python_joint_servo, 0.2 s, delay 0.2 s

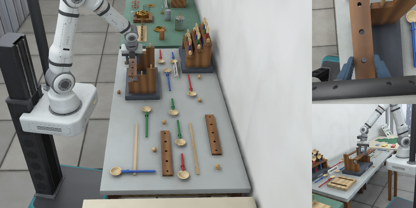R joints -43 12 126 31 35 98, 334 346 1010, -7 34 -94, 98 19 0, 44. Torso joints 517. Base. Camera 722 -1274 1969, -12 79 -60, 99 16 0
arm.servo_j([-0.753, 0.212, 2.201, 0.537, 0.607, 1.702])
arm.gripper.move(0.044)
torso.move(0.517)
base.move(0.000, 0.000, 0.000)

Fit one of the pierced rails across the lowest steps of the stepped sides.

arm.servo_j([-0.754, 0.260, 2.219, 0.590, 0.552, 1.639])
arm.gripper.move(0.034)
